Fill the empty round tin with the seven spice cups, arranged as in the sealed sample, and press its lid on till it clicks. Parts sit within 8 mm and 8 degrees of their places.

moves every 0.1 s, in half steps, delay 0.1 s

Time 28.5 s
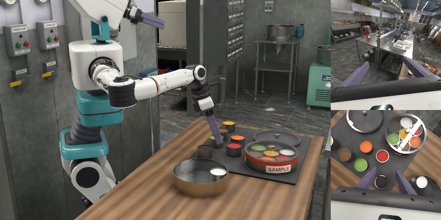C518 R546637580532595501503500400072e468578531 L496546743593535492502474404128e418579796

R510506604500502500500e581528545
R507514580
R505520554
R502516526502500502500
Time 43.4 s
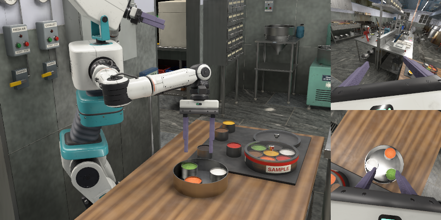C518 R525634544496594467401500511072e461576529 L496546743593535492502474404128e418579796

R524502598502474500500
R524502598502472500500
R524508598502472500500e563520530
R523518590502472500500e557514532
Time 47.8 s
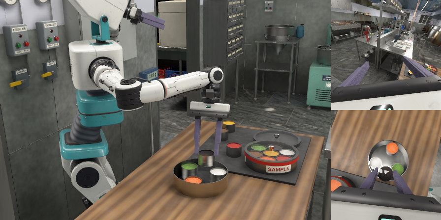C518 R532638544490595470405500531056e470580533 L496546743593535492502474404128e418579796

R502536502
R502526500
R500512500
hold
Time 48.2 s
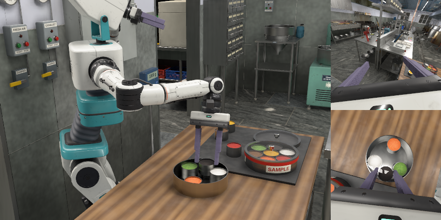C518 R532646545490595471405500531057e471581533 L497546743593535492502474404128e418579796

R500500500
hold
R500500500500500500510
R500500502500500500505
hold
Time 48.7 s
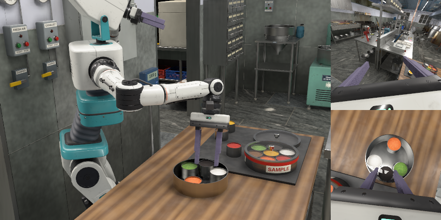C518 R532647545490595471405500531057e470580533 L497546743593535492502474404128e418579796

hold
hold
hold
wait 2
R500474500500496500500
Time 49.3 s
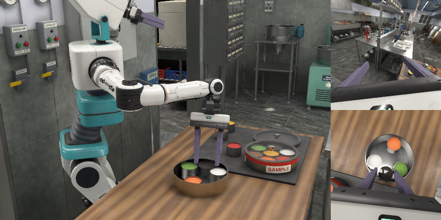C518 R532647545490595471405500531062e471581533 L496546743593535492502474404128e418579796

R505450505500492500503
R522438527500484498500
R542436553498476500506
R556444569498472500500e570512537
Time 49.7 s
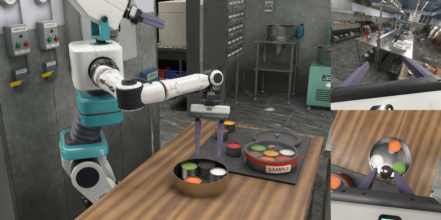C518 R534638547493595470403501524065e472580533 L496546743593535492502474404128e418579796

R561456578498472500504e575500544
R564466580498474500500e576490552
R564474580498472500500e570484553
R559494575498468500500e555484547
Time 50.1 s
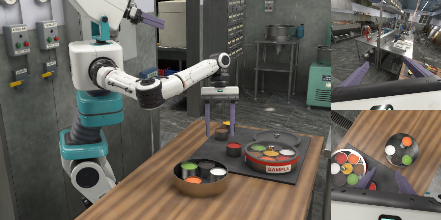C518 R547627564499595468400500504072e488581543 L496546743593535492502474404128e418579796

R551514566498466498500e542492539
R544538554498464498500e526502527
R537554545500464498500
R524558531500468498500
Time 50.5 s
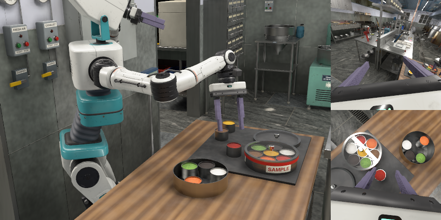C518 R559630578507594467402500478072e498579552 L496546743593535492502474404128e418579796

R514552516500474498500
R507532505500486500500
hold
hold
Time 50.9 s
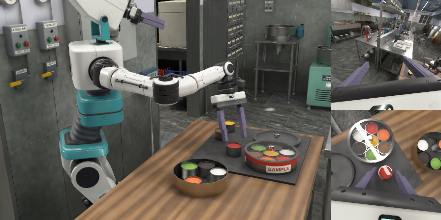C518 R563640583513594468408499460072e499582553 L496546743593535492502474404128e418579796

hold
R500512500
R500526500
R500532500
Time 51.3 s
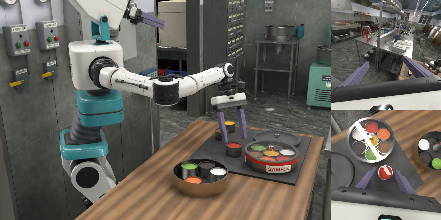C518 R563642583513594468408500460072e499583553 L496546743593535492502474404128e418579796

R498528500
R500516500
hold
hold
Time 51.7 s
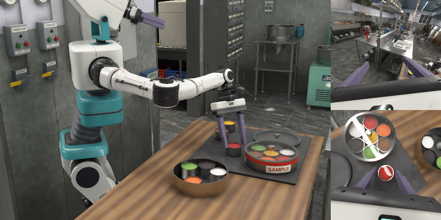C518 R563647583513594468408500460072e499584553 L496546743593535492502474404128e418579796

R498500500500500500479
hold
R500500500
hold
hold
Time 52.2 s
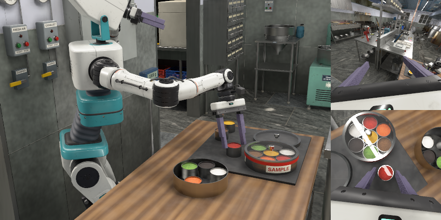C518 R563647583513594468408500460070e499584553 L496546743593535492502474404128e418579796

hold
hold
hold
R500478500500498500490
R497454496500496500500
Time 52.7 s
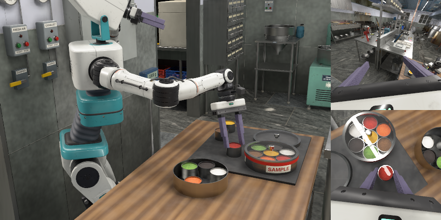C518 R563647583513594468408499460057e499584553 L496546743593535492502474404128e418579796

R489436481502494500500
R476430461500494500500
R463444440500494500500
R455466425500494500500
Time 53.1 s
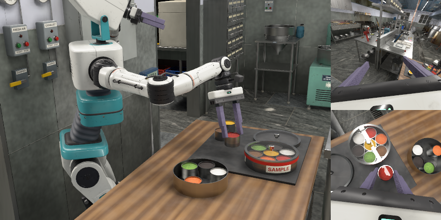C518 R559633577515594469410500456056e495581549 L497546743593535492502473404128e418579796

R450484416500494500500
R448494414500494500500
R448498416500494502500
R448500416500494502500
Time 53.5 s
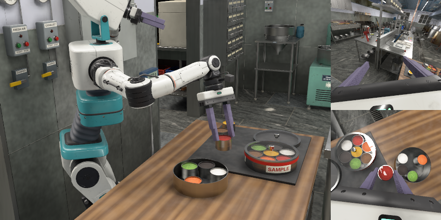C518 R548630558517594470413501451056e478579536 L496546743593535492502473404128e418579796

R448500414498494500500
R448500414498494500500
R448502416500494502500e414498478
R453506422500496502500e417502483
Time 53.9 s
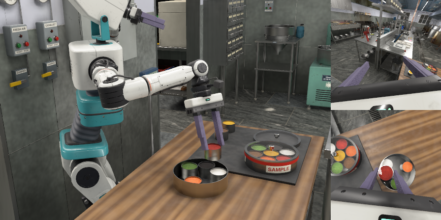C518 R536630540518594471415500447056e459577529 L496546743593535492502473404128e418579796

R463514438500496500500e438498492
R476520461498496500500e459498496
R487514482
hold
